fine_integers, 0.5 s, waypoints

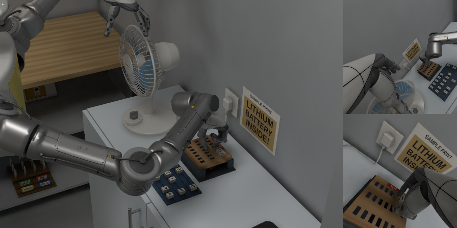R 727 1 884, 1 0 -100, 96 30 1, 13, tips 15 30 134, 16 71 135, 7 47 80, -11 44 71. L 464 144 1248, 0 0 -100, -100 0 0, 104, tips 9 10 133, 25 -112 135, 6 -113 135, -11 -113 131. Base. Camera 355 -1420 1990, 13 82 -56, 99 -16 1
72710,89,88410,18612,25258,94,1277,1521,3006,13391,1635,7143,13501,672,4664,7971,-1069,4381,7140,46436,14397,124808,22205,-22205,-17,10370,877,991,13309,2492,-11246,13485,646,-11256,13531,-1140,-11328,13128,0,0,0

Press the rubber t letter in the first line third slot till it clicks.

72633,101,87118,18612,25272,-12,1371,1492,2936,13397,1598,7209,13517,657,4661,7984,-1068,4386,7163,46429,14419,124803,22210,-22207,-38,10370,877,991,13309,2492,-11246,13485,646,-11255,13532,-1140,-11328,13128,8,1,-1
